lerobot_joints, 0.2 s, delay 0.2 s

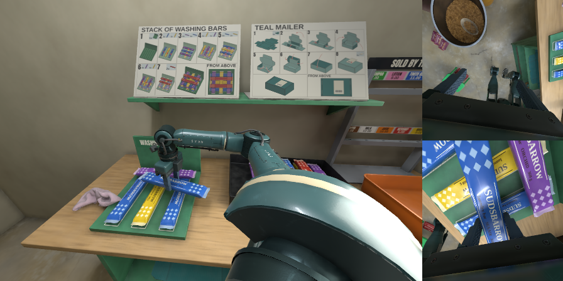R joints 73 63 -70 100 -96 95 20, 458 -342 104, 0 1 -100, 26 -96 -1, 47. L joints 144 42 -119 93 -52 98 -136, 423 228 361, 0 0 -100, 0 -100 0, 110. Torso joints 347. Base. Head -55 26. Camera 82 -76 506, 52 -74 -44, -82 -57 0
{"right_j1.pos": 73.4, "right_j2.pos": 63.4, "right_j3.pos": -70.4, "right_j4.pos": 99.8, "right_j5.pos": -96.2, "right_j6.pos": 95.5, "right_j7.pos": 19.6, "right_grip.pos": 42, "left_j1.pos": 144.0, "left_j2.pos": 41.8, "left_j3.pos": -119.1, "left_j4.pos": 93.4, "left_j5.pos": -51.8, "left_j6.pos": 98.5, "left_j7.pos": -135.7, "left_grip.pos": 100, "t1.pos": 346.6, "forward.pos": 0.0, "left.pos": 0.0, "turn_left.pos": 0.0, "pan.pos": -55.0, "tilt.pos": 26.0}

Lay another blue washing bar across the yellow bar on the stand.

{"right_j1.pos": 76.2, "right_j2.pos": 50.0, "right_j3.pos": -71.8, "right_j4.pos": 82.6, "right_j5.pos": -100.1, "right_j6.pos": 95.6, "right_j7.pos": 1.6, "right_grip.pos": 33, "left_j1.pos": 144.0, "left_j2.pos": 41.9, "left_j3.pos": -119.1, "left_j4.pos": 93.6, "left_j5.pos": -51.7, "left_j6.pos": 98.5, "left_j7.pos": -135.7, "left_grip.pos": 100, "t1.pos": 346.7, "forward.pos": 0.0, "left.pos": 0.0, "turn_left.pos": 0.0, "pan.pos": -54.9, "tilt.pos": 26.0}
